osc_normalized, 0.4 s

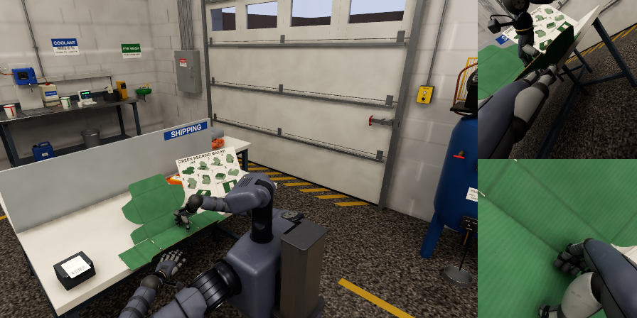R 656 -74 817, 1 1 -100, 100 2 1, 59, tips 15 10 124, 21 84 125, 4 84 125, -13 85 121, -28 87 109. L 429 139 782, 27 -35 -90, -54 72 -44, 30, tips 56 -104 74, 26 -144 97, 5 -153 102, -17 -145 97, -41 -124 83. Base. Camera -471 621 1739, 65 -65 -38, -71 -70 -2

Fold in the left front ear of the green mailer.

[0.000, 0.000, 0.000, 0.000, 0.000, 0.000, -0.34, -0.008, 0.000, 0.000, 0.000, 0.000, 0.000, 0.000, 0.000, 0.000, 0.000, 0.000, 0.000, 0.000, 0.000, 0.000, 0.008, 0.477, -0.020, 0.236, 0.188, 0.113, 0.38, 0.000, 0.000, 0.000, 0.000, 0.000, 0.000, 0.000, 0.000, 0.000, 0.000, 0.000, 0.000, 0.006, 0.005, 0.011, 0.000, 0.000, 0.000]
